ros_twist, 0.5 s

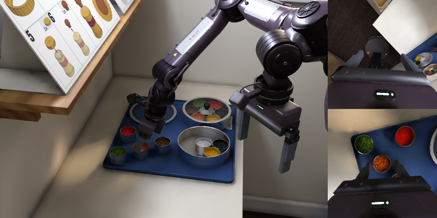R 358 -610 58, 22 -25 -94, -74 -67 0, 68. L 369 -72 397, 0 0 -100, 0 -100 0, 110. Base. Camera 880 387 908, -44 -72 -54, -86 52 1

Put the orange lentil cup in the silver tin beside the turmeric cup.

right_twist: {linear: {x: 0.000, y: 0.000, z: -0.019}, angular: {x: 0.00, y: 0.00, z: 0.00}}
right_gripper: {position: 0.045}
left_twist: {linear: {x: 0.000, y: 0.000, z: 0.000}, angular: {x: 0.00, y: 0.00, z: 0.00}}
left_gripper: {position: 0.110}
cmd_vel: {linear: {x: 0.000, y: 0.000}, angular: {z: 0.000}}
